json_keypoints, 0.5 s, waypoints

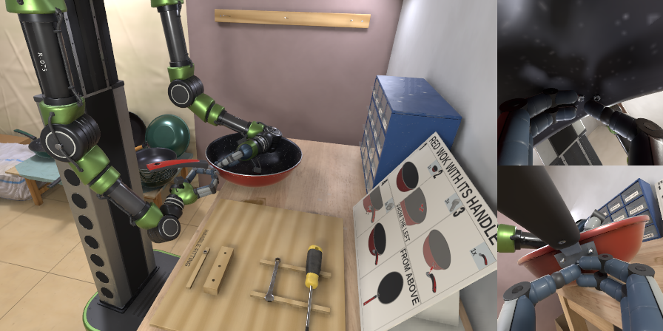R 315 33 928, 57 75 34, 82 -52 -24, 0, tips 0 -8 130, 12 7 130, -12 2 128. L 318 39 943, -65 -68 -34, 43 -70 57, 8, tips 0 13 130, 12 -12 131, -12 -11 131. Base. Camera 699 -742 1439, -29 82 -49, 94 34 2
{"right": {"points": [246.6, -56.0, 887.3, 307.2, 38.6, 930.7, 323.6, 28.3, 925.8], "thumb": [0.0, -7.9, 130.3], "index": [11.5, 7.4, 130.1], "middle": [-11.5, 1.7, 128.4]}, "left": {"points": [396.1, 120.0, 982.9, 323.6, 28.9, 950.6, 311.5, 48.5, 934.7], "thumb": [0.0, 13.3, 129.6], "index": [11.5, -12.0, 130.6], "middle": [-11.5, -11.4, 130.8]}, "base": [0.0, 0.0, 0.000]}

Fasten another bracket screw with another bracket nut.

{"right": {"points": [246.3, -55.9, 887.6, 306.9, 38.7, 931.0, 323.2, 28.4, 926.1], "thumb": [0.0, -0.9, 126.3], "index": [11.5, -2.7, 123.9], "middle": [-11.5, 0.9, 127.1]}, "left": {"points": [390.6, 127.9, 980.4, 332.7, 29.2, 941.3, 309.6, 44.4, 947.7], "thumb": [0.0, 13.8, 129.6], "index": [11.5, -12.1, 130.8], "middle": [-11.5, -12.1, 131.0]}, "base": [-0.1, 0.0, 0.000]}
